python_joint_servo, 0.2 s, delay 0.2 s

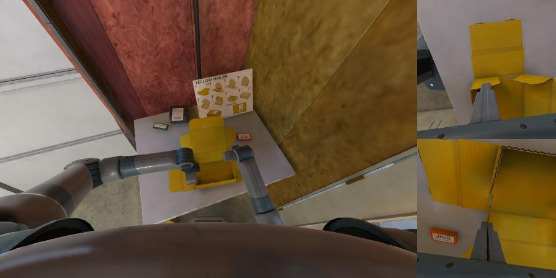R joints 0 2 -16 102 -2 -74 7, 541 -130 70, 45 8 -89, -17 99 0, 2. L joints 36 29 -83 110 39 -82 2, 392 74 81, 2 -7 -100, 98 21 0, 0. Torso joints 942. Base. Head 0 57. Camera 123 0 893, 54 0 -84, 0 -100 0
right.servo_j([-0.005, 0.030, -0.280, 1.776, -0.029, -1.291, 0.116])
right.gripper.move(0.002)
left.servo_j([0.635, 0.503, -1.453, 1.916, 0.685, -1.438, 0.029])
left.gripper.move(0.000)
torso.move(0.942)
base.move(0.000, 0.000, 0.000)
head.move(-0.002, 0.999)

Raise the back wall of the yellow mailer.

right.servo_j([-0.227, 0.076, -0.275, 1.800, -0.103, -0.726, 0.155])
right.gripper.move(0.000)
left.servo_j([0.630, 0.502, -1.456, 1.912, 0.680, -1.434, 0.030])
